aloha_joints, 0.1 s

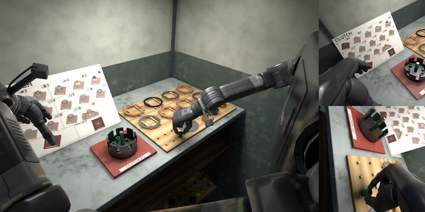R joints 15 64 -47 120 21 -51 31, 385 -282 790, 10 -20 -97, 90 44 0, 3, tips 15 33 124, 17 58 125, 6 44 70, -10 40 62, -21 40 55. L joints 57 19 -20 74 57 -89 0, 593 147 1014, -17 -30 -94, -87 49 0, 96, tips 15 12 123, 21 -106 124, 4 -106 125, -13 -107 122, -28 -104 102. Torso joints 322. Base. Camera 132 371 1349, 41 -74 -52, -87 -50 2
[0.991, 0.340, -0.343, 1.299, 0.998, -1.546, -0.008, 1.00, 0.015, 0.012, 0.123, 0.021, -0.106, 0.124, 0.004, -0.106, 0.125, -0.013, -0.107, 0.122, -0.028, -0.104, 0.102, 0.268, 1.111, -0.817, 2.101, 0.373, -0.895, 0.547, 0.03, 0.015, 0.033, 0.124, 0.017, 0.058, 0.125, 0.006, 0.044, 0.070, -0.010, 0.040, 0.062, -0.021, 0.040, 0.055, 0.322, 0.000, 0.000, 0.000]

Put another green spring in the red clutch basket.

[0.991, 0.340, -0.343, 1.300, 0.998, -1.546, -0.008, 1.00, 0.015, 0.012, 0.123, 0.021, -0.106, 0.124, 0.004, -0.106, 0.125, -0.013, -0.107, 0.122, -0.028, -0.104, 0.102, 0.270, 1.110, -0.817, 2.102, 0.375, -0.896, 0.546, 0.00, 0.017, 0.049, 0.118, 0.019, 0.043, 0.119, 0.006, 0.044, 0.067, -0.010, 0.040, 0.059, -0.021, 0.040, 0.054, 0.322, 0.000, 0.000, 0.000]
